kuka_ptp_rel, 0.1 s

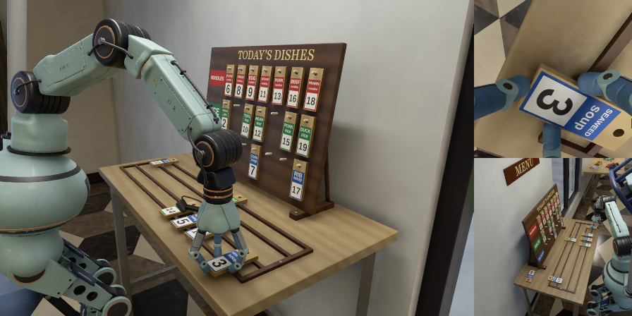R joints 68 61 67 11 50 -75, 204 -595 778, 0 0 -100, 100 0 0, 48, tips 0 -30 145, 29 16 146, -29 15 145. Torso joints 253. Base. Camera -118 -1123 1201, 55 78 -29, 82 -57 1

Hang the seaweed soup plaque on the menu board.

PTP_REL {A1 -0.05, A2 -1.23, A3 1.25, A4 -0.12, A5 -0.55, A6 0.38}
GRIP(33.4)
